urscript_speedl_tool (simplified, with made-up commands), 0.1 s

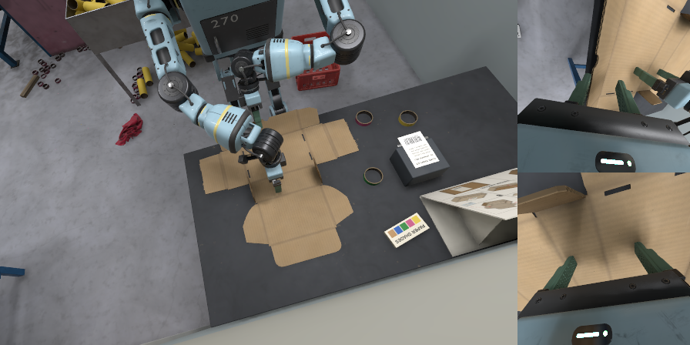R -58 877 392, 1 100 0, -25 0 97, 105. L -107 822 580, 10 91 -41, 23 -42 -88, 46. Base. Camera 1692, -11 90 42, 99 12 0

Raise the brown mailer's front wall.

right: speedl(in_tool([0.000, 0.000, 0.000, 0.00, 0.00, 0.00]), a=5)
right: rq_move(10)
left: speedl(in_tool([-0.001, 0.104, 0.030, -0.49, -0.02, 0.03]), a=5)
left: rq_move(196)
set_base([0.000, 0.000, 0.00])
